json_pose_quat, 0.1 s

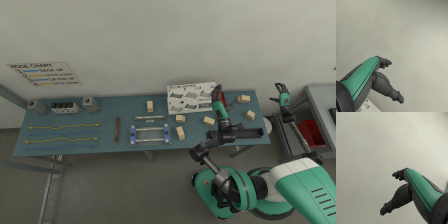R 609 -267 425, 85 3 -52, 52 -12 85, 96, tips 15 -12 123, 21 106 124, 4 106 125, -13 107 122, -28 104 102. L 464 230 751, 76 -64 -8, -63 -70 -33, 96, tips 15 12 123, 21 -106 124, 4 -106 125, -13 -107 122, -28 -104 102. Base. Camera 68 597 1511, 41 -6 -91, -14 -99 1
{"right": {"position": [0.609, -0.267, 0.425], "rotation": [0.314, 0.648, 0.584, 0.376], "gripper": 0.096, "thumb": [0.015, -0.012, 0.123], "index": [0.021, 0.106, 0.124], "middle": [0.004, 0.106, 0.125], "ring": [-0.013, 0.107, 0.122], "little": [-0.028, 0.104, 0.102]}, "left": {"position": [0.464, 0.230, 0.751], "rotation": [0.124, 0.638, -0.363, 0.667], "gripper": 0.096, "thumb": [0.015, 0.012, 0.123], "index": [0.021, -0.106, 0.124], "middle": [0.004, -0.106, 0.125], "ring": [-0.013, -0.107, 0.122], "little": [-0.028, -0.104, 0.102]}, "base": [0.000, 0.000, 0.000]}

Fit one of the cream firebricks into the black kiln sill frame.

{"right": {"position": [0.595, -0.285, 0.326], "rotation": [0.115, 0.783, 0.505, 0.344]}}
